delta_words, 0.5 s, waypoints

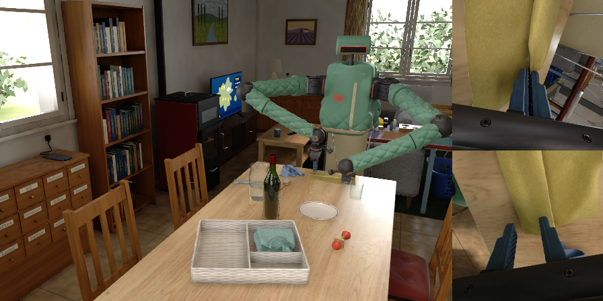R 529 763 2104, 6 99 16, -38 17 -91, 30. L 694 790 2013, 31 59 75, 22 -81 54, 2. Base. Camera 811, 0 30 95, 100 0 0

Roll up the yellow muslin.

R right 7 away 17 tipnear 11 tipleft 4 L right 0 close 2 B500500500
